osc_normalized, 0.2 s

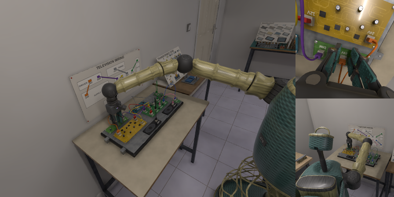R 959 -111 75, -1 -1 -100, 44 90 -1, 27. Base. Camera 584 549 718, 20 -81 -55, -98 -20 -7

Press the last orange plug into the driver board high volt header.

[-0.027, 0.011, 0.080, 0.000, 0.000, 0.000, 0.52, 0.000, 0.000, 0.000]
